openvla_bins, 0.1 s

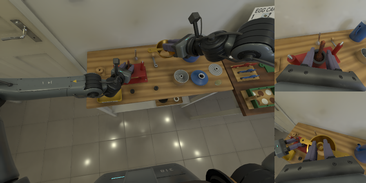R 141 -213 496, -47 -37 80, 79 -58 19, 23. L -51 -145 624, 30 -61 73, 94 33 -11, 39. Base. Camera 1490, 0 -31 -95

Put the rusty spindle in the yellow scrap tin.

128 128 128 128 128 128 1 128 128 128 128 128 128 1 128 128 128
